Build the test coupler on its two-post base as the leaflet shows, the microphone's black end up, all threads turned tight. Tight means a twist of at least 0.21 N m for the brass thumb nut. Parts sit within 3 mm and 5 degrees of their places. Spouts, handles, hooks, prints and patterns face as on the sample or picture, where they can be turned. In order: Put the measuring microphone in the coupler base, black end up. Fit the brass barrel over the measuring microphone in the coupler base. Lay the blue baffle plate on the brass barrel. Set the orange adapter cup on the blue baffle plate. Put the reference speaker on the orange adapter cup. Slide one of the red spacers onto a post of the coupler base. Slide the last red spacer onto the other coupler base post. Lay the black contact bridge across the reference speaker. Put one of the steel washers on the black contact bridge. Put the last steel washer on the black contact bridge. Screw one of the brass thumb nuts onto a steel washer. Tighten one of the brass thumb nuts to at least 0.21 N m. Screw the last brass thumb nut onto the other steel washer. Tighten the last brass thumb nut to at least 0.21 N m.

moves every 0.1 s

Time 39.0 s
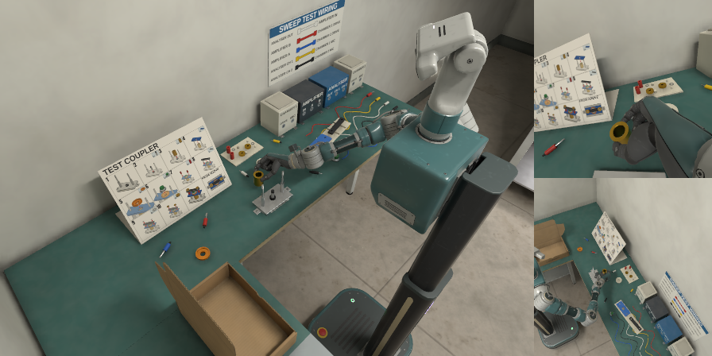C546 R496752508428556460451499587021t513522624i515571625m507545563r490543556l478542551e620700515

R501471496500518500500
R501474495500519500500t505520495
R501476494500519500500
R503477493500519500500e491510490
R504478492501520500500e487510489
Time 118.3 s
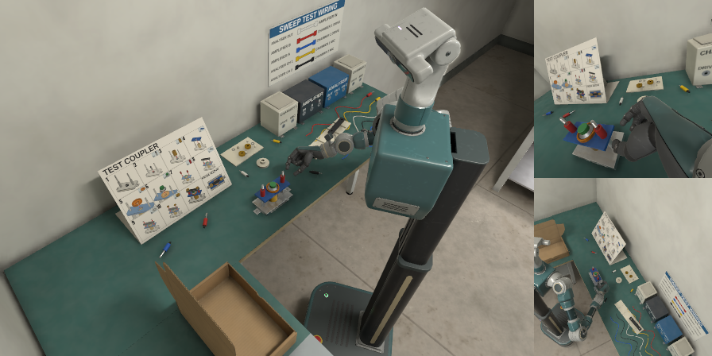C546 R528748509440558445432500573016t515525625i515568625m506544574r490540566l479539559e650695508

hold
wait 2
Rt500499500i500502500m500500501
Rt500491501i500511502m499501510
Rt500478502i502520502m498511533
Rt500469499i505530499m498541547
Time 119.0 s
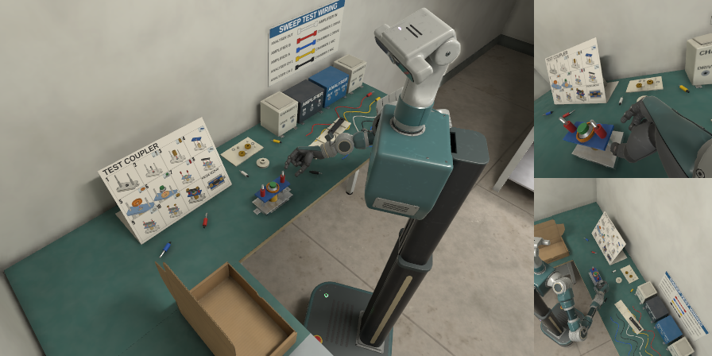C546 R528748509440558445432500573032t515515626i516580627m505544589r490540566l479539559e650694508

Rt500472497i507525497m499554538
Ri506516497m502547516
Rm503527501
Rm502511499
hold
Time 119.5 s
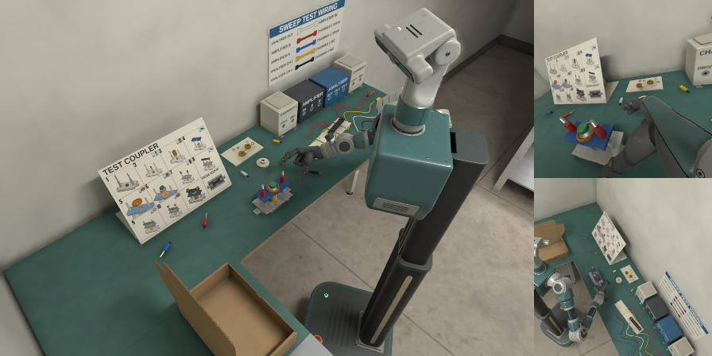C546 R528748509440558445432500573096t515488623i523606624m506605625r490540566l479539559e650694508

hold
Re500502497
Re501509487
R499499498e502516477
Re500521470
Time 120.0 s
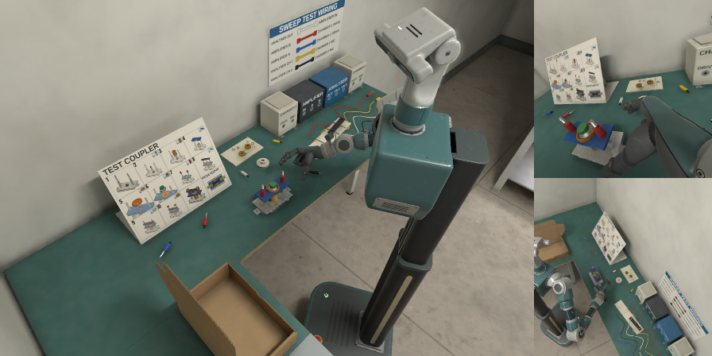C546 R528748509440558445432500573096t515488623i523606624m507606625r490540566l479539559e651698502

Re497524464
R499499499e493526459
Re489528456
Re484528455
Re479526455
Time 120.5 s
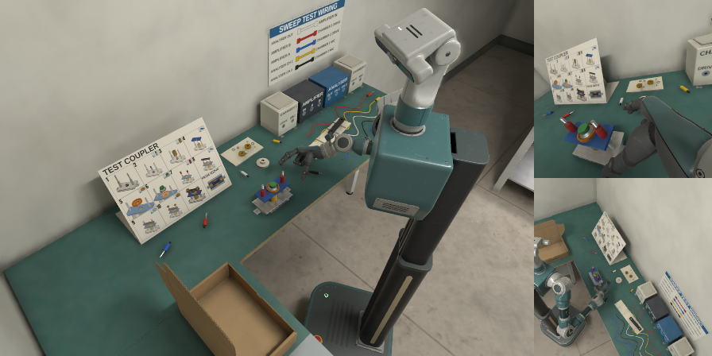C546 R528748509440558445432500573096t515488623i523606624m507606625r490540566l479539559e646712480

Re474524456
R499500500500500501500e469522458
Re465520460
Re462517463
R499499499e459515466
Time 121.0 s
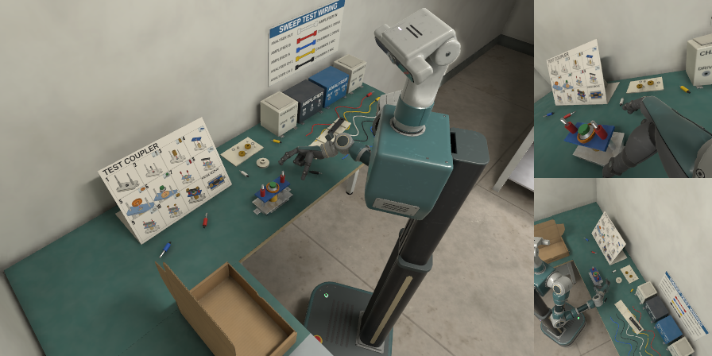C546 R528748509440557445432500574096t515488623i523606624m507606625r490540566l479539559e630724458

Re466510475
R499500499
hold
hold
hold
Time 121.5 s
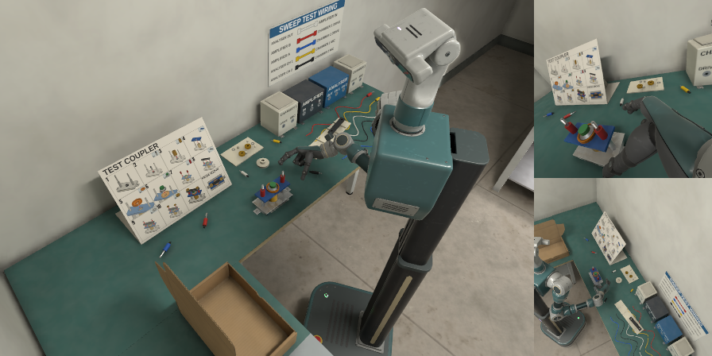C546 R528748509440557445432500574096t515488623i523606624m507606625r490540566l479539559e621726451

R506500507501500499500t500505502i500499501m500499500e509499510
R512501516t500512501i500493501m500493500e521496524
R519502528503499497500t500516501i500488501m500488500e534490541
R524502536506498494500t500512500i500487500m500488500e541483554
R526502541508498492500i500488500m500488500e537479554
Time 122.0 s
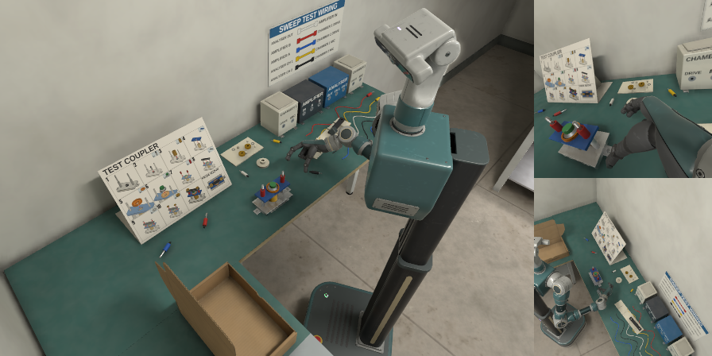C546 R535749520444563447431500572077t515502626i523593625m507595625r490540566l479539559e634722467

R527502542509497491500t500501498i500488500m500488500
R527501543510497490500t500501498i500488500m500488500
R526501543511497489500t500507500i500488500m500488500
R526501544512496489500t500512500i500495500m500490500
R527501544512496489500t500512500i500495500m500495500
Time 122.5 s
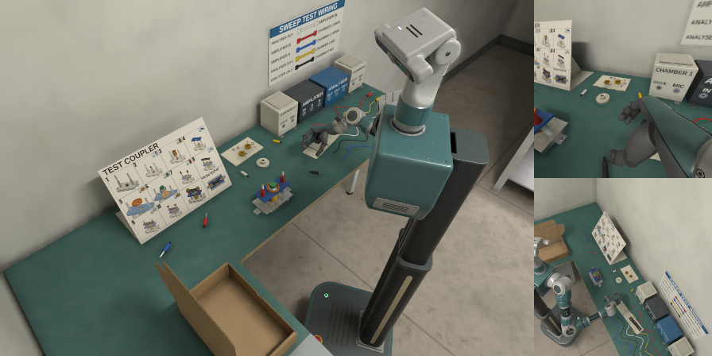C546 R550750544460581457427500568050t515511625i523576625m506576625r490540566l479539559e642714487

R527501543512497489500t500510500m500497500
R527502543513497489500t500504499i500494499m500495499
R527502543513496489500t500500499i500499500m500499500
R526502543513496489500t500503500i500499500m500499500
R526502543513496490500t501512499i500496500m500496499r500501498l500500498
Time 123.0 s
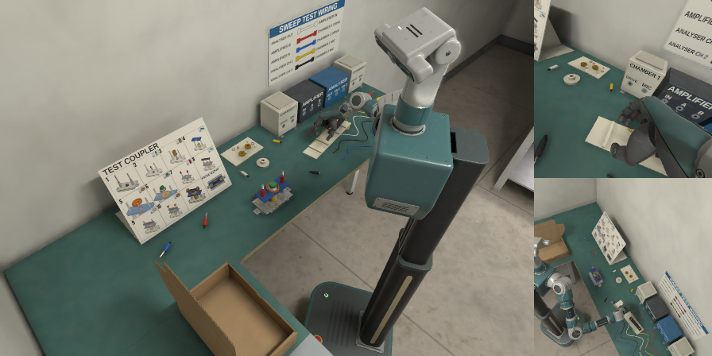C546 R566752568480595475422500563038t515519624i523572625m506572625r490540566l479539559e645706501

R527502543513497490500t500500501i501500500m499500500r500501500l500500501
R527502543512497491500t500498500i500502500m500502500r500500501l500500501
R527502542512497491500
R526502540511497492500i500502500
R524502538510497494500
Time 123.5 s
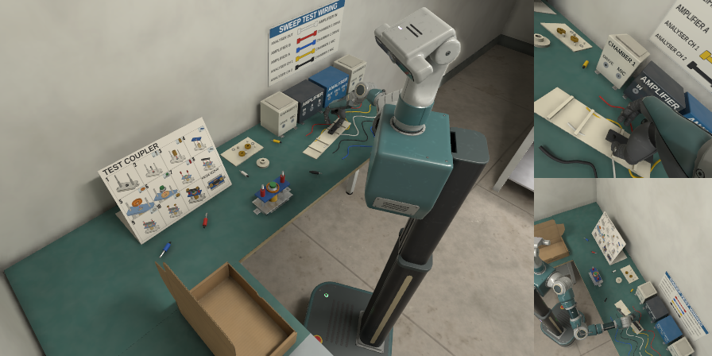C546 R581753592497600495419500558036t515521624i523572625m506573625r490540566l479539560e643700511

R519501531507498496500
R513500522
R507500510
R502500502
hold
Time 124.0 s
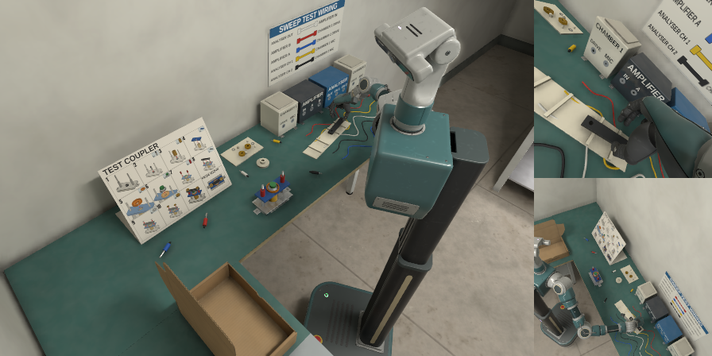C546 R587754603500600501417499556037t515521624i524573625m506573625r490540566l479539560e641698515

hold
R499509499
R498519499
R498523499
R498520499
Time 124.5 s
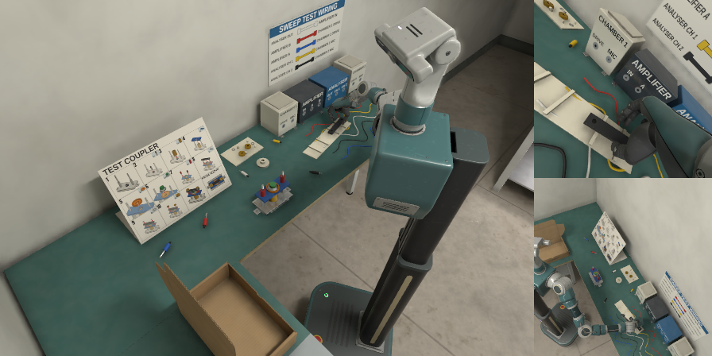C546 R587761603500600501418500557037t515521624i524573625m506573625r490540566l479539560e638700515

R499517499
R499513499
R500507499
hold
hold
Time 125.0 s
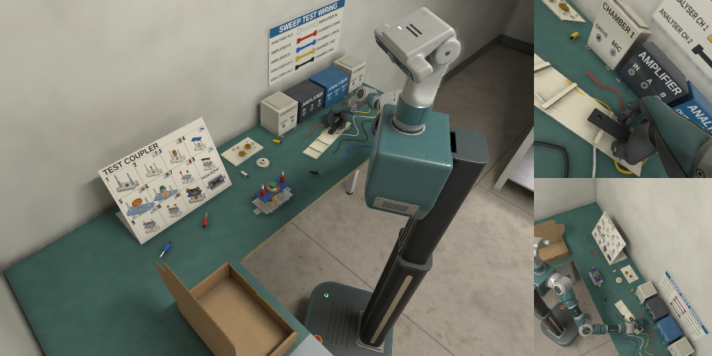C546 R587766603500600501418500557037t515521624i524573625m506573625r490540566l479539560e636702515

hold
hold
hold
R500498499
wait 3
Rt500504500i500496500m500496500
hold
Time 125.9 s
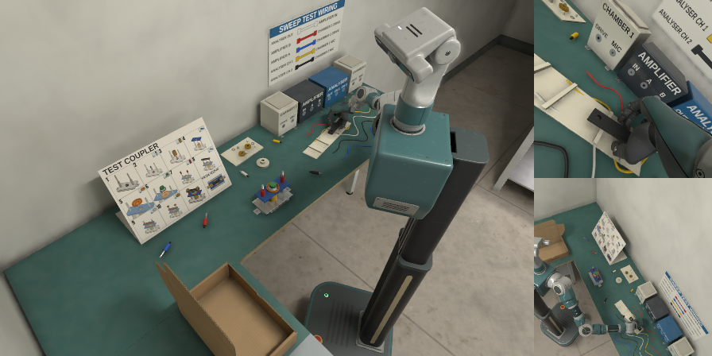C546 R587766603500600501418500557033t515523624i524571625m506571625r490540566l479539560e636702515

Rt500504500i500496500m500496500
Rt500503500i500496500m500496500
Rt500503500i500496500m500496500
Rt500503500i500496500m500496500
Rt500503500i500496500m500496500
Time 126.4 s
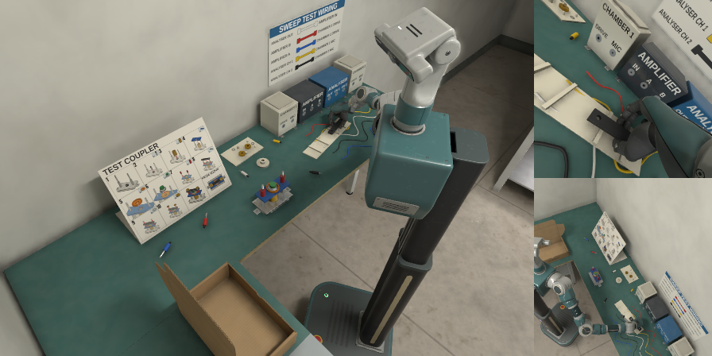C546 R587766603500600501418500557023t515527624i524565625m506565625r490540566l479539560e636702515

Rt500503500i500495500m500495500
Ri500499500m500499500
Rt501513496i499495498m500495497r500500498l500500498
Rt502523493i498491497m499492496r500500497l501500497
Rt502525491i498489496m499489495r500500497
Ri498487496m499488495r500500497l501501497
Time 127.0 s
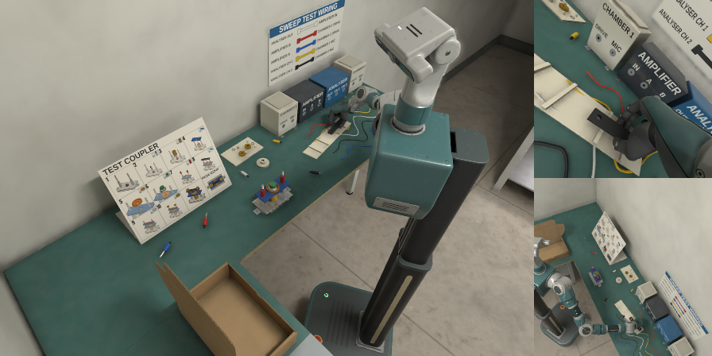C546 R587766603500600501418500557019t515530624i523564625m506563625r490540564l479539557e636702515

Rr500500497
Rr500500497l500500498
Rr500500497l500500498
hold
R499494497r500501497l500501498
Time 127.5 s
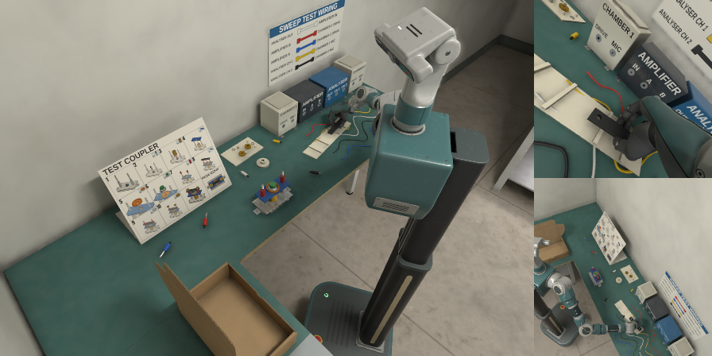C546 R587766603500600501418500557018t515530624i523563625m506563625r490540559l479540554e636702515

R497485495
R491479487
R483476474500501500500r500501499l500501498
R476476463500502500500
R473475459500502500500
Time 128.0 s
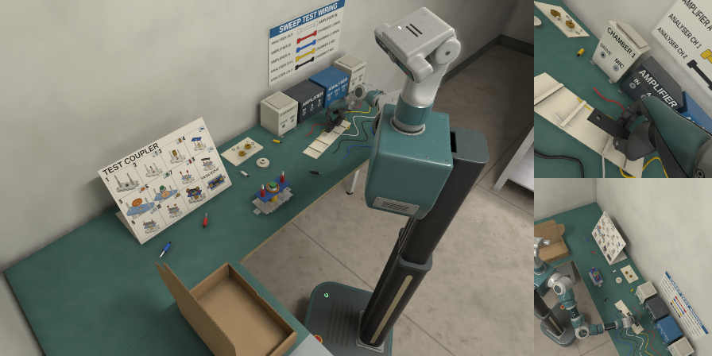C546 R580756594500600501418499558018t515530624i523563625m506563625r490542557l478542551e643701510

R472475458500502500500r499501499
R471475458500503500500
R471476458499503500500
R471475459499502500500
R471475458500502500500
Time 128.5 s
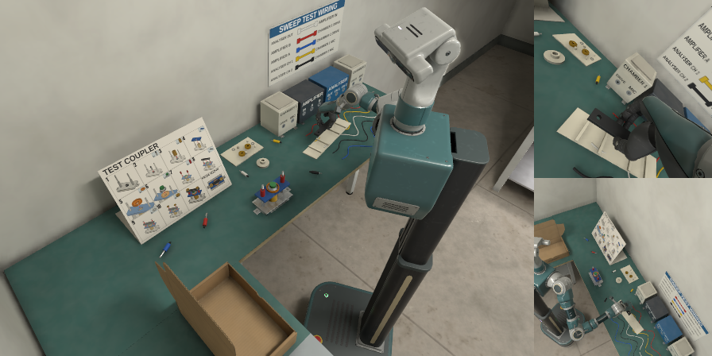C546 R565743572500600501421499561018t515530624i523563625m506563625r490542556l478542551e646703503

R471476458500503500500
R471479457499503500500
R470481457499502500500
R469484456500502500500
R469486455500503500500
